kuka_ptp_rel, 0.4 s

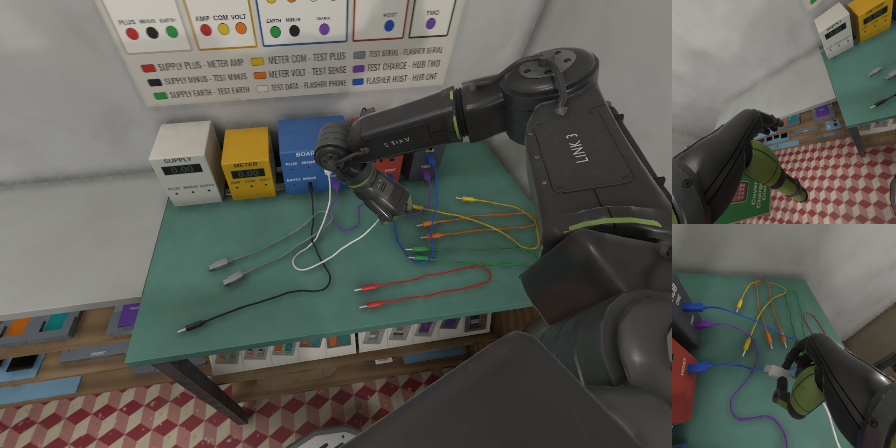R joints 97 45 -121 94 -96 98 22, 450 -366 70, 29 -23 -93, -81 -57 -11, 4, tips 18 33 106, 19 59 108, 7 45 63, -10 42 57, -22 41 51. L joints 110 96 -86 142 82 -81 46, 332 327 258, 0 0 -100, -100 0 0, 96, tips 15 12 123, 21 -106 124, 4 -106 125, -13 -107 122, -28 -104 102. Torso joints 459. Base. Head -29 50. Camera 90 -37 575, 57 -32 -76, -49 -87 0

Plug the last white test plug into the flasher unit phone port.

R: PTP_REL {A1 3.05, A2 -0.30, A3 -3.65, A4 -0.17, A5 -13.13, A6 -3.61, A7 -19.40}
R: GRIP(0.0)
R: SET_thumb({thumb_x 0.7, thumb_y 5.0, thumb_z -3.0})
R: SET_index({index_x 0.6, index_y -4.0, index_z -2.8})
R: SET_little({little_x -0.6, little_y 1.6, little_z -0.8})
